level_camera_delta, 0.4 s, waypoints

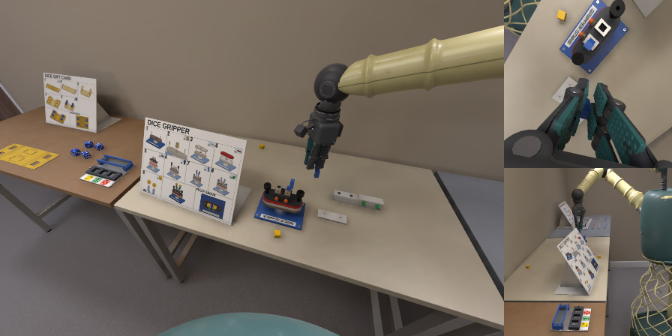R 192 381 477, 1 100 1, -9 -1 100, 11. Base. Camera 605, 0 65 76, 100 0 0

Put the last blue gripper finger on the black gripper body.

R430470490500417501495 B500500500
